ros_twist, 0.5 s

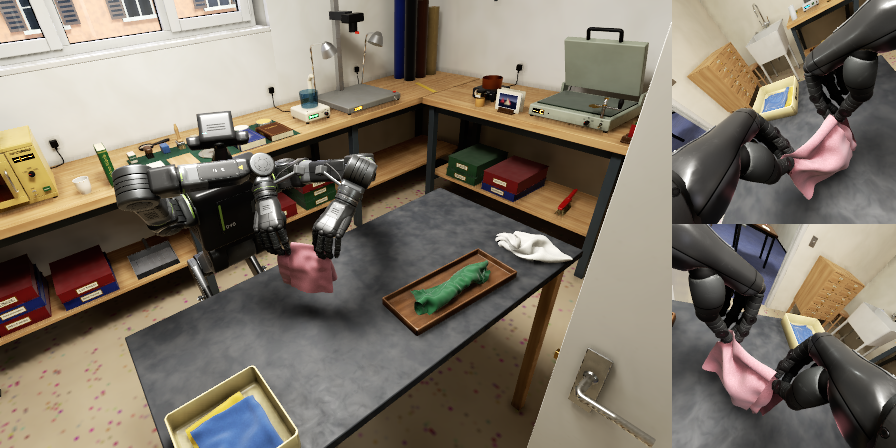R 500 -32 211, 19 8 -98, 83 -55 12, 0, tips 18 39 123, 22 55 126, 5 54 125, -13 48 122, -27 50 110. L 577 32 214, -12 -18 -98, -37 92 -12, 0, tips 14 -39 124, 21 -53 126, 4 -54 126, -12 -47 122, -28 -49 109. Base. Camera 1288 -392 823, -70 47 -54, 59 80 -8

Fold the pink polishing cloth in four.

right_twist: {linear: {x: 0.035, y: -0.020, z: 0.018}, angular: {x: -0.04, y: -0.05, z: 0.52}}
right_gripper: {position: 0.000}
right_thumb: {thumb_x: 0.000, thumb_y: 0.000, thumb_z: 0.000}
right_index: {index_x: 0.000, index_y: 0.000, index_z: 0.000}
right_middle: {middle_x: 0.000, middle_y: 0.000, middle_z: 0.000}
right_ring: {ring_x: 0.000, ring_y: 0.000, ring_z: 0.000}
right_little: {little_x: 0.000, little_y: 0.000, little_z: 0.000}
left_twist: {linear: {x: -0.003, y: 0.016, z: 0.018}, angular: {x: -0.04, y: -0.05, z: 0.52}}
left_gripper: {position: 0.000}
left_thumb: {thumb_x: 0.000, thumb_y: 0.000, thumb_z: 0.000}
left_index: {index_x: 0.000, index_y: 0.000, index_z: 0.000}
left_middle: {middle_x: 0.000, middle_y: 0.000, middle_z: 0.000}
left_ring: {ring_x: 0.000, ring_y: 0.000, ring_z: 0.000}
left_little: {little_x: 0.000, little_y: 0.000, little_z: 0.000}
cmd_vel: {linear: {x: 0.000, y: 0.000}, angular: {z: 0.000}}
